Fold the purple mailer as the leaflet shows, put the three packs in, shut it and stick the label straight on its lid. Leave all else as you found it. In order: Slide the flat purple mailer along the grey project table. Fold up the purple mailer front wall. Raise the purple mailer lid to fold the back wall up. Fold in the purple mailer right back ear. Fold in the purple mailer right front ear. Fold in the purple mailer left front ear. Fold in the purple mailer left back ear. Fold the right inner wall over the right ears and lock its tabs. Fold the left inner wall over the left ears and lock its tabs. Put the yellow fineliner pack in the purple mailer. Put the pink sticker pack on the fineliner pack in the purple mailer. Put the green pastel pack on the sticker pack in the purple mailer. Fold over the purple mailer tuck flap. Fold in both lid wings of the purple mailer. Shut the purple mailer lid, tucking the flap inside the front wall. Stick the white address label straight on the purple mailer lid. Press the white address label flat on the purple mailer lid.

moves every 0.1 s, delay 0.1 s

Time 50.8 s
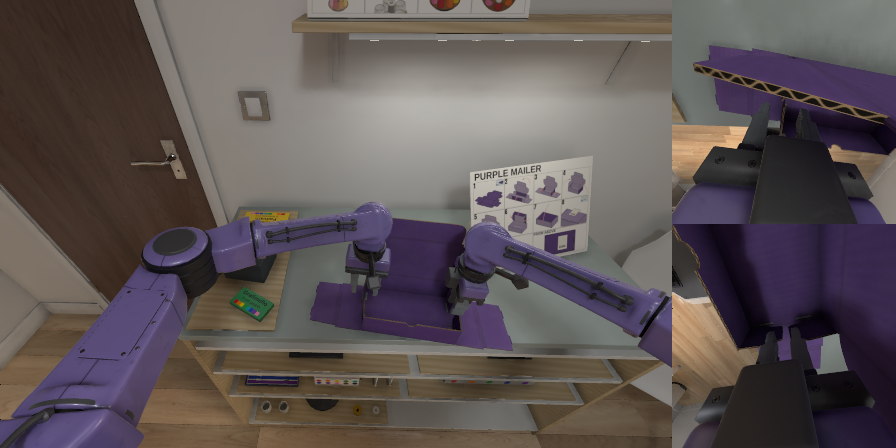C540 R573649345500600500517500599021e611576272 L518644354500600500599500483040e441582322 E514541

L501534500e502520498
L501525500e500515498
L500515501
L500506501
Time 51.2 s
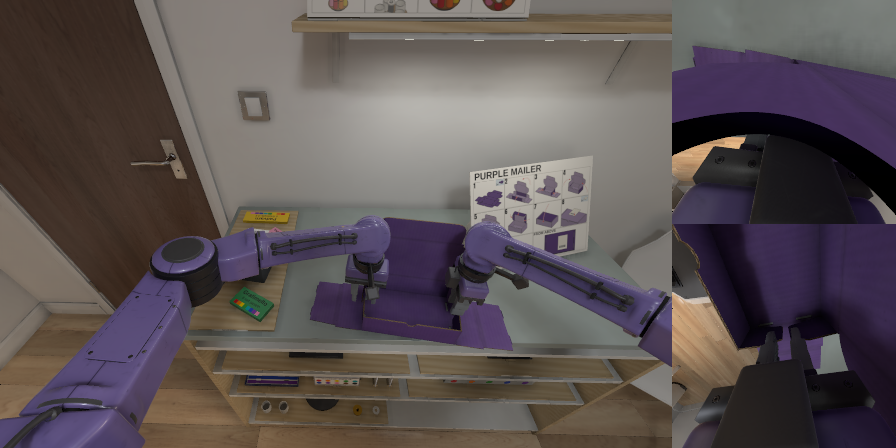C540 R573648345500600500517500599021e611576272 L518653354500600500599500483037e442587321 E514541

L500503500500500500497
hold
hold
hold
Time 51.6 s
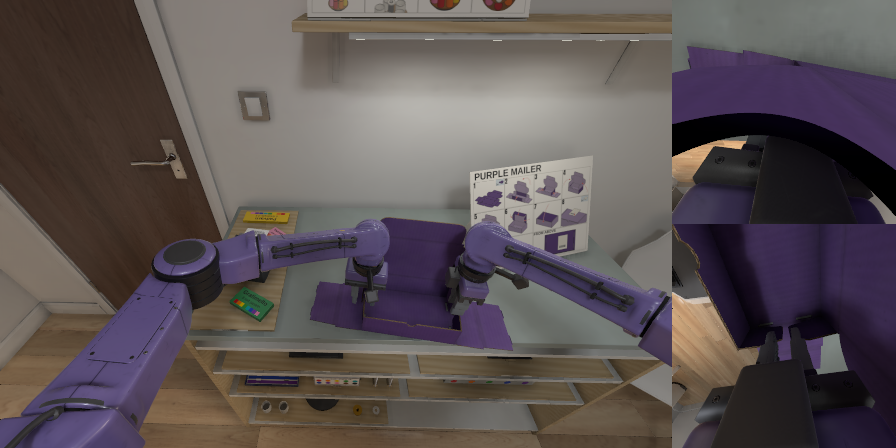C540 R573648345500600500517500599021e611576272 L518655354500600500598500483034e442588321 E514541

L500500501500500500481
hold
hold
hold
L501501501500500500485
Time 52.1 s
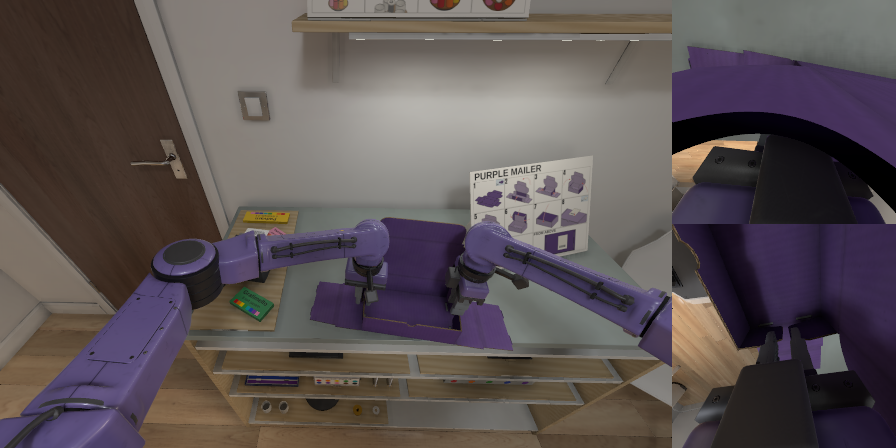C540 R573648345500600500517500599021e611576272 L518655354500600500598500483015e442588321 E514541

hold
hold
hold
hold
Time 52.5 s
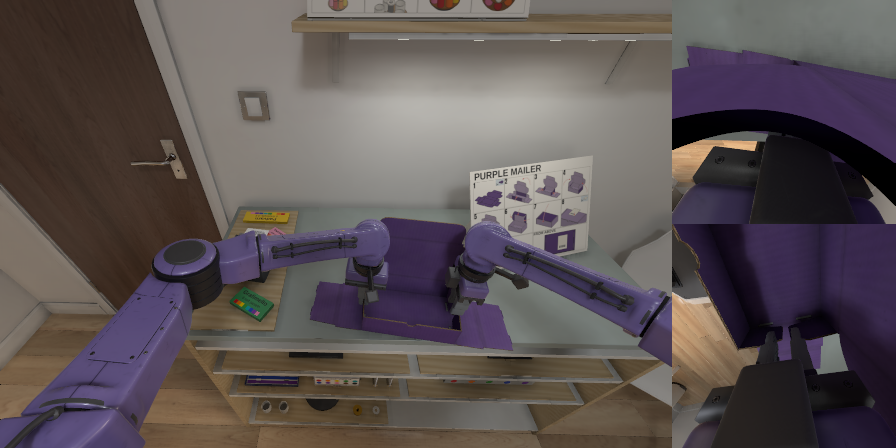C540 R573648345500600500517500599021e611576273 L518655354500600500599500483002e442588321 E514541

hold
R502492499499502501500
R505480498498505502500 L500501500
R512478497496513506500
R518482495494521509497
R524491493491527512500
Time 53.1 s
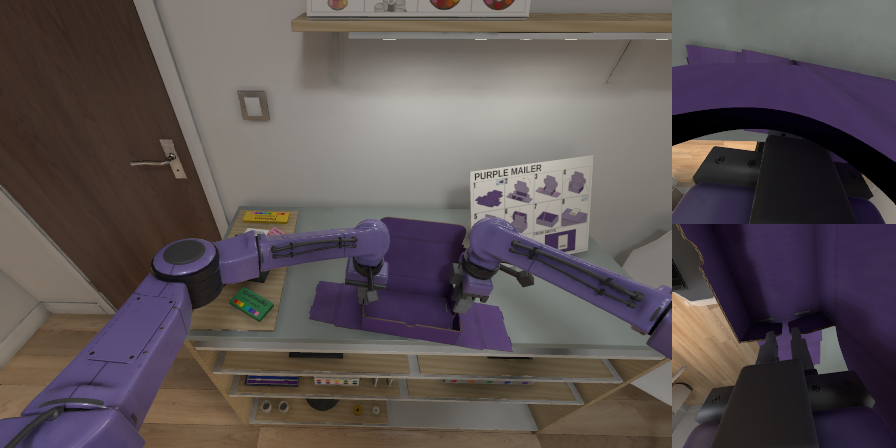C540 R574644344498600499521502598022e612574271 L518655354500600500599500483002e442587321 E514541

R527496492490530514495e513505486 L500501500
R529499492490531514500
R529500492490532514497
R529500493490532514500
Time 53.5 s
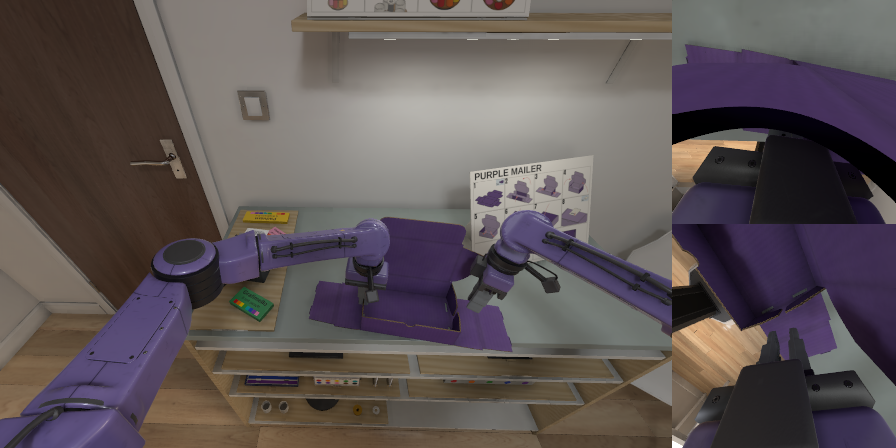C540 R581642342485599492545514588017e616574267 L518655354500600500599500483002e442587321 E514541

R529500493490532515497
R529500494490532515500 L500501500500500499500
R529499494490532515500 L499500500499500497500
R529499495489532514500 L499500500499500496500
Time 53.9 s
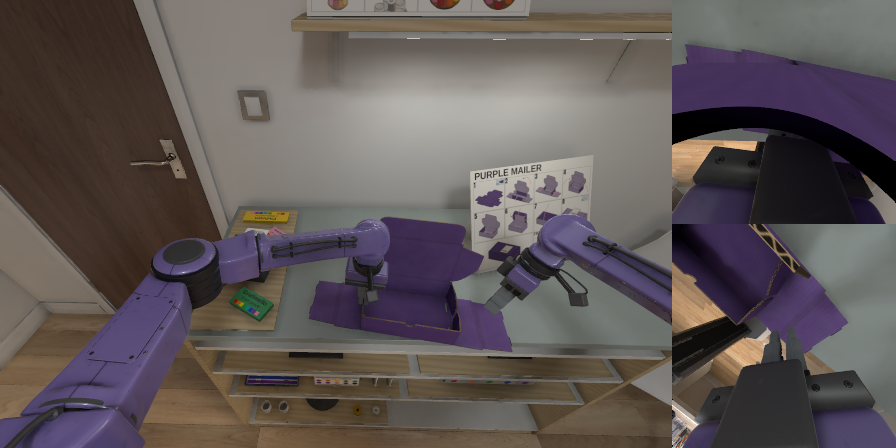C540 R590642340467594491569531566011e620575263 L518655354500600500598500483002e442587321 E514541

R529498495489532514497e511509485 L498500500499500495500
R529498495490532514500 L498500500499500494500
R530499495490533514500 L498500500499500494500
R530500496490532514500 L499500500499500494500
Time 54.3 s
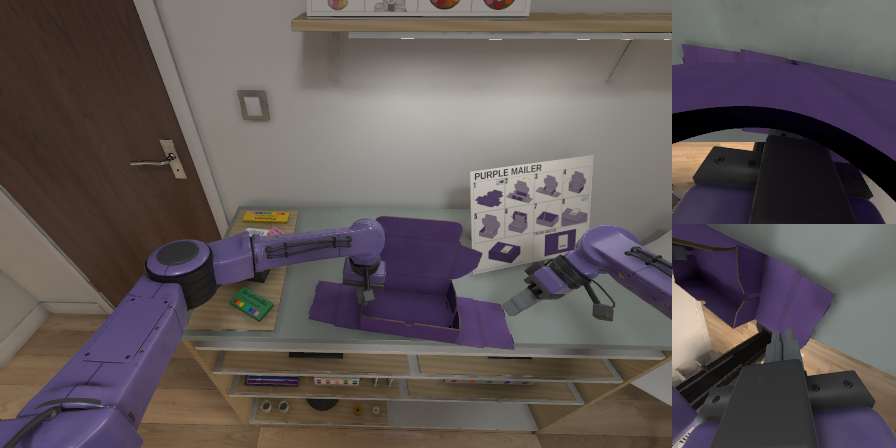C540 R600642338448585496581551530006e623578258 L518655354505600499598495483002e439588320 E514541

R529503496490530514494 L499500500499500495500
R524513497492525513500
R519524498495519511500
R512538499497512508500
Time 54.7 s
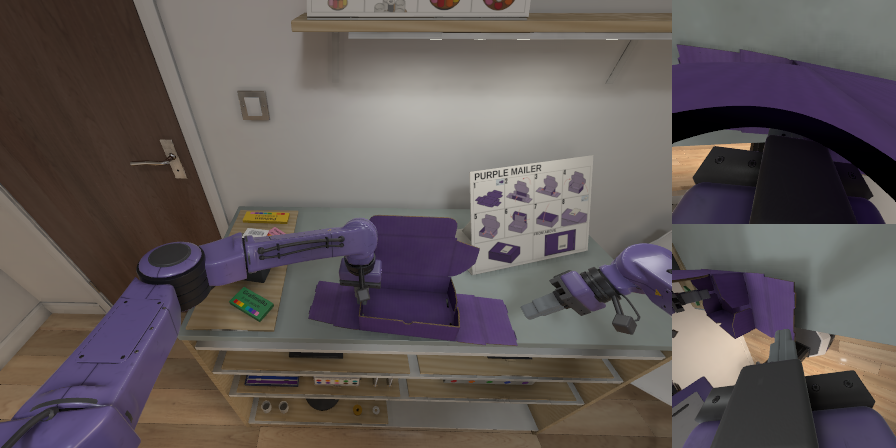C540 R608642337437578505578563501000e625580254 L517655354510600498598490483002e436589320 E514541

R505545500499506506500
R493539501500502504500
R481526503
R472513505e499506500
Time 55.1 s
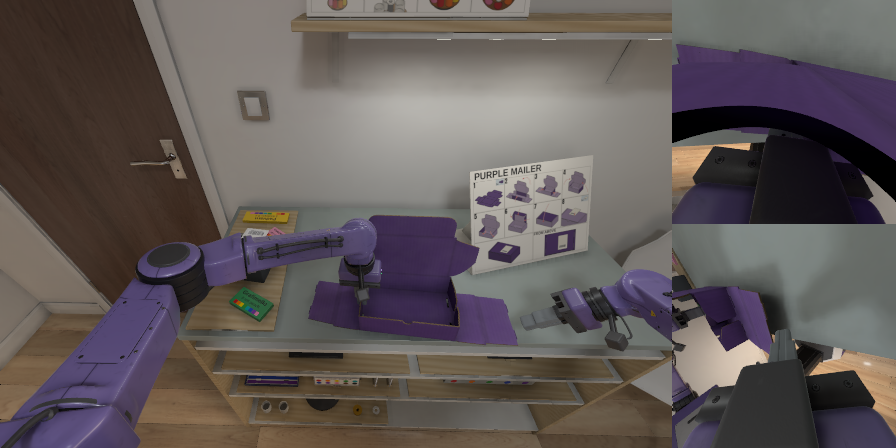C540 R611655337431571511570570488000e624587256 L517655354510599498598489483002e436589320 E514541

R468505506e501503498
R473496505500500502500e501500497 L500500500500500501500
R480490503501500504500 L501500500500500503500
R486484502501500507500 L502500500501500505500
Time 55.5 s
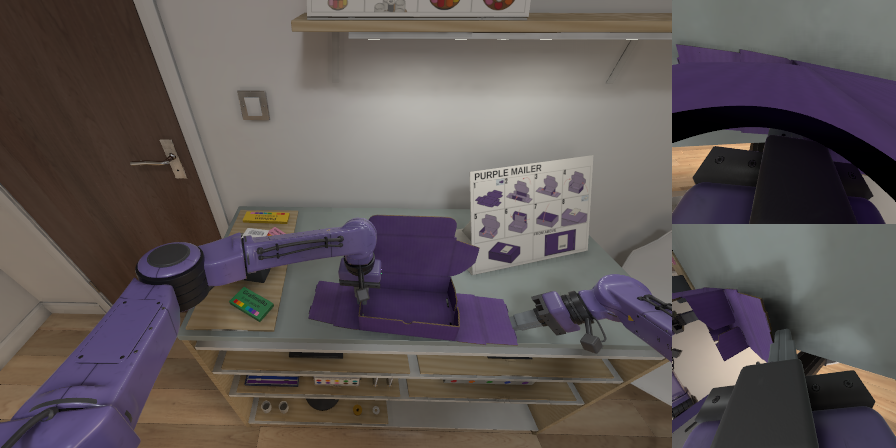C540 R603658338430571511570571488000e624588256 L517655354510599498598489483002e436589320 E514541

R488482502502500508510 L503501500501500506500
R489483502502500509507 L503501499501500507500
R488484502502500509515 L502501500501500507500
R487487502501500509500 L501501500501500506500
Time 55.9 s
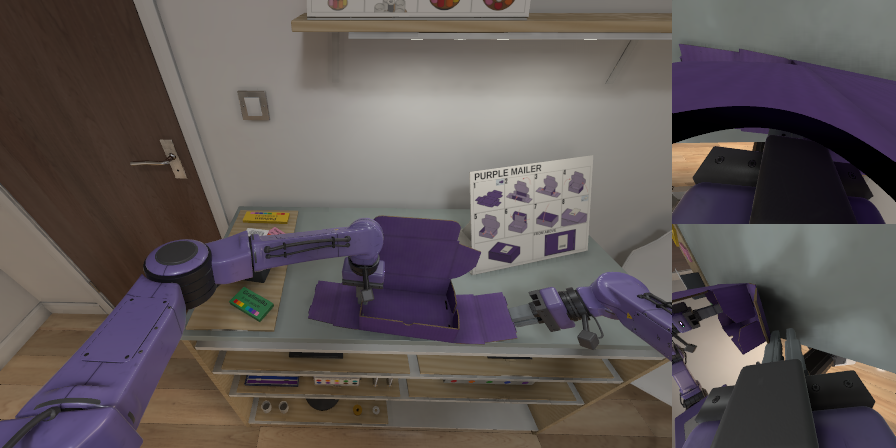C540 R598653339425565513564576489004e624588255 L518655354505600499598495483002e439588321 E514541

R484489503501500507524 L501501499501500506500
R480490504501500505500
R477490504501500503509
R474491505
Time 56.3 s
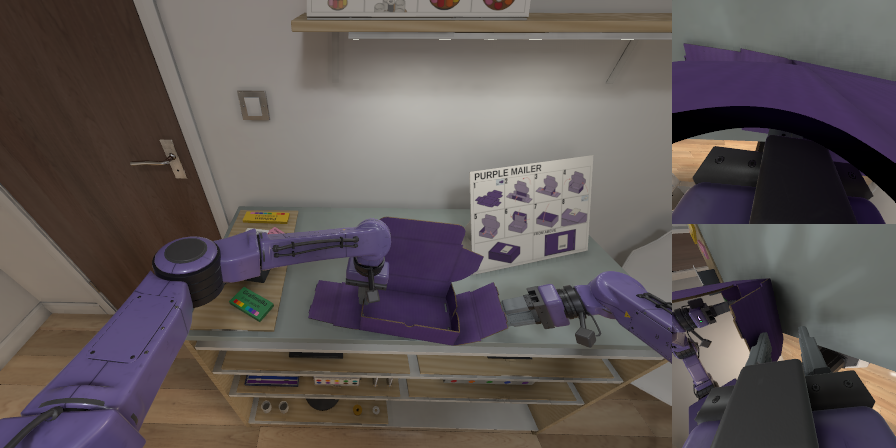C540 R594649340420558513558581490041e624588255 L518655354499600500598501483002e443586321 E514541

R471492505
R470494505
R471496505
R479498503
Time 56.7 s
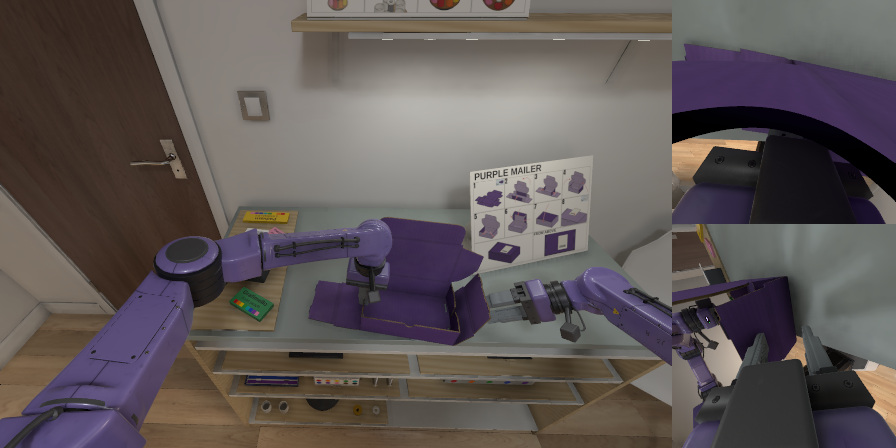C540 R586646341419557514556582491050e624587255 L518655354499600500598502483002e443586321 E514541

hold
hold
hold
hold
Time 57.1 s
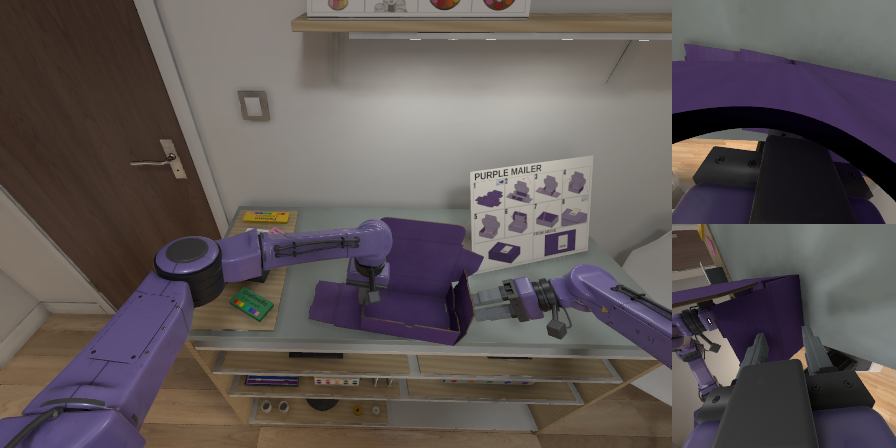C540 R580646342419557514556582491050e624586255 L518655354498600500598502483002e443586321 E514541

R496501501499500498500
R491501502499500496500
R487501502499500494500
R486501503499500494503e499498502
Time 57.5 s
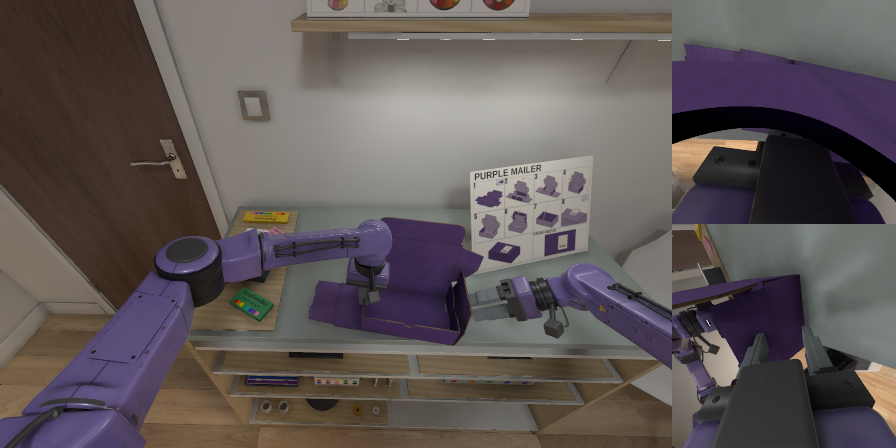C540 R579646342420559514558581490050e624585256 L518655354498600500598502483002e443586321 E514541

R486501503499500494500e498496504
R486501503499500494500e498496504 Le503504500
R485501503498500492500
R484501503498500490503
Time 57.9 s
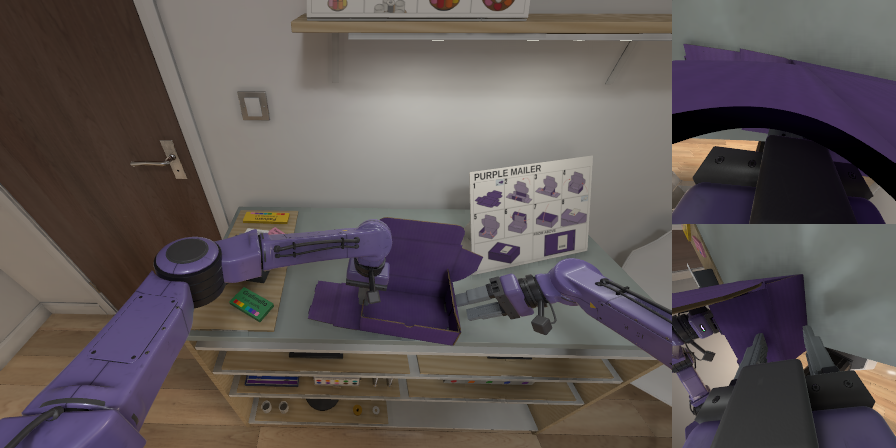C540 R575647343425564513564576489053e624584256 L518655354498600500598502483002e443587321 E514541

R485501503498499487500
R486501502498499485500
R487501502497500483500
R487502502497500482500
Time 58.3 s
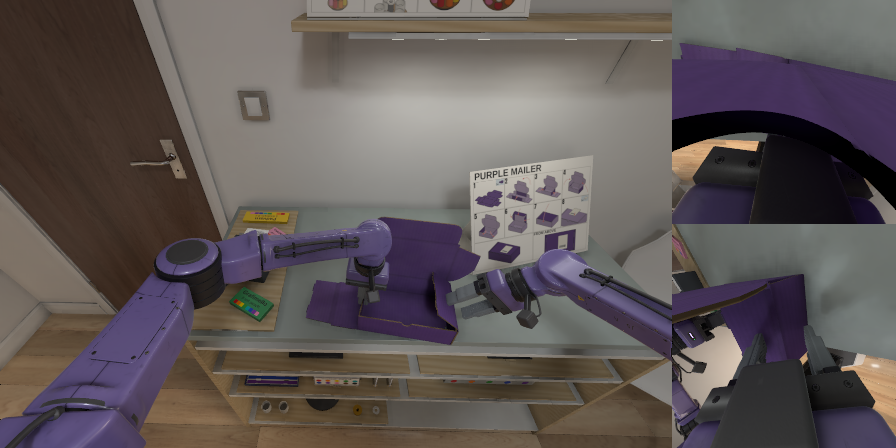C540 R571647344434574511573567488055e622580259 L518655354498600500598502483003e443587321 E514541

R490504501496500480500
R493506501496500478500
R496507500496500477500e484479518
R498508500496500476500e482479518
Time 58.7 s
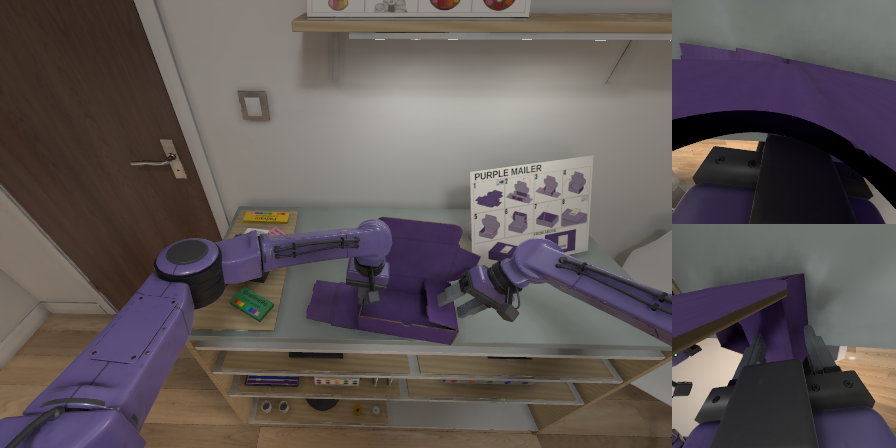C540 R568648344451587508586549485056e619573263 L518655354498600500598502483003e443587321 E514541

R500509500495500475500e478481521
R501511500495500475494
R502512500495500475500
R503512500496500476493
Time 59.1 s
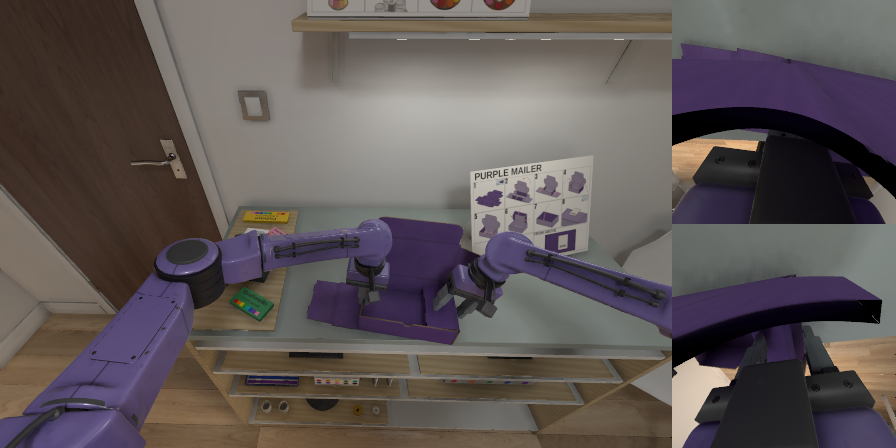C540 R568650344476597504595525484050e613567269 L518655354498600500598502483003e443587321 E514541

R504512500497500479500
R504513500497500484497
R504515500498500490500
R505515500499499494494
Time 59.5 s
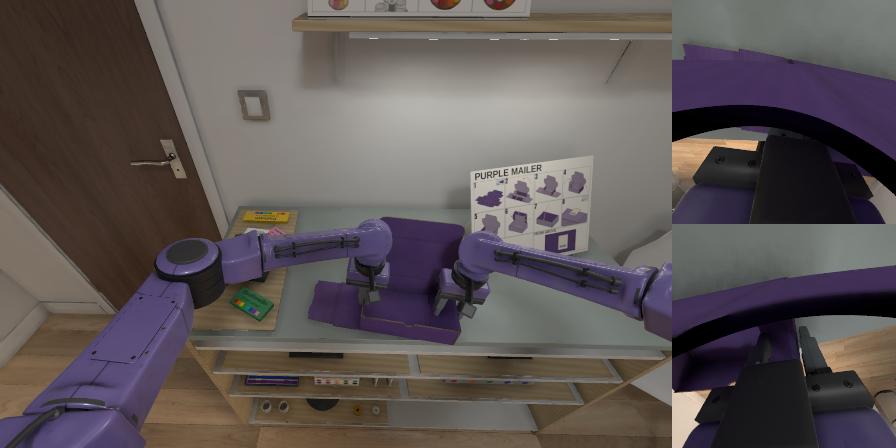C540 R569654344497600501598503483043e605563275 L519654354498600500598502483002e443587321 E514541

R507515499
R509513498500500499486
R512508498
R513506497499500500490
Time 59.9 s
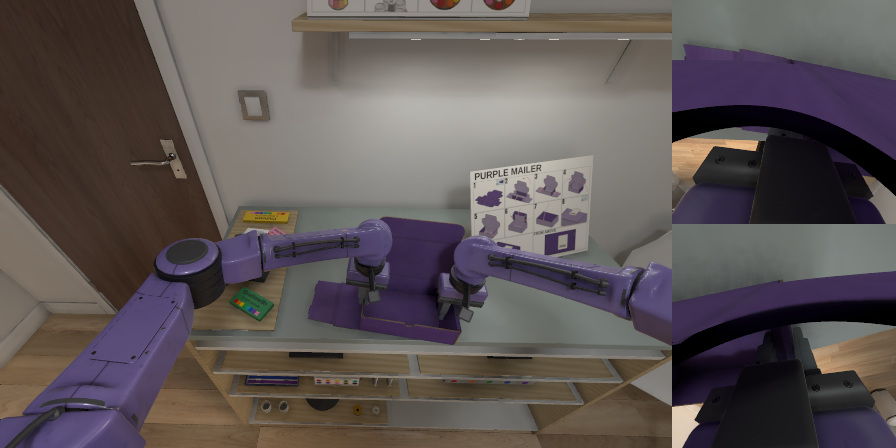C540 R570657344500600500599500484027e603563277 L518655354498600500598502483002e443587321 E514541

R511505498499500499490
R506504499499500498490
R502503500499500498490
R501503500499500498490
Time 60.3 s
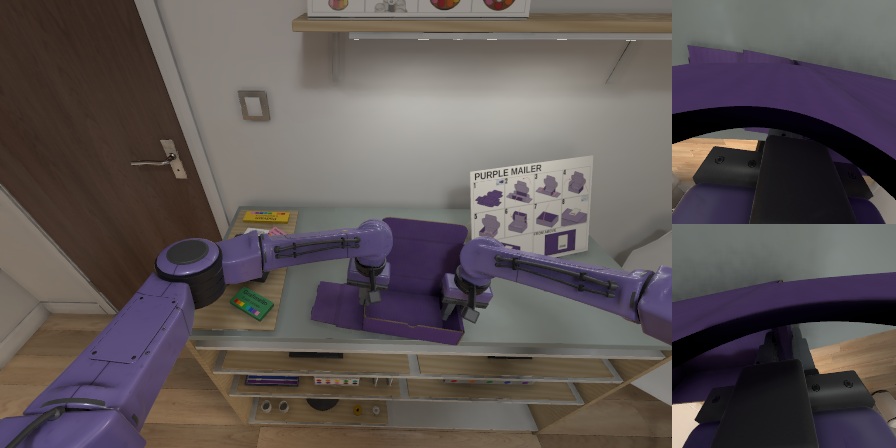C540 R572657344498600501599502484024e605564276 L519655354499600500598501483002e443587321 E514541

Re499503502 L499501502
R502503500499500497509
R502504500
hold
